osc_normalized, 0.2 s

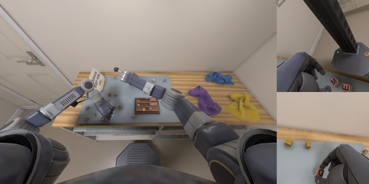R 633 57 60, 10 14 -99, 82 -58 0, 7, tips 15 30 124, 16 61 125, 7 44 72, -10 40 64, -21 39 58. L 332 210 71, 0 0 -100, 71 71 0, 16, tips 15 -25 124, 15 -69 125, 7 -43 74, -10 -40 66, -21 -39 59. Base. Head 0 54. Camera 107 2 664, 58 0 -82, 0 -100 0

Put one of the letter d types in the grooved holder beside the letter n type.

[-0.115, -0.095, 0.164, -0.054, 0.032, 0.156, 1.00, 0.003, 0.010, -0.004, 0.003, -0.008, -0.002, 0.000, 0.001, -0.009, 0.000, 0.000, -0.009, 0.003, 0.003, -0.009, 0.000, 0.000, 0.000, 0.000, 0.000, 0.000, 0.67, 0.000, 0.000, 0.000, 0.000, 0.000, 0.000, 0.000, 0.000, 0.000, 0.000, 0.000, 0.000, 0.000, 0.000, 0.000, 0.000, 0.000, 0.000, 0.000, 0.000]
